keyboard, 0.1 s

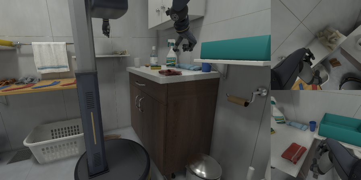R 244 -2 749, -16 87 47, 94 0 33, 16, tips 17 25 107, 17 68 108, 7 44 74, -10 40 66, -22 39 59. L -258 -173 1400, 6 96 -28, 21 -28 -94, 26, tips 16 -19 107, 17 -75 108, 6 -44 74, -10 -40 65, -21 -39 59. Base. Camera 1000, -1 26 97, 100 3 0

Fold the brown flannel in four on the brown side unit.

L> d6 f14 s11 e1
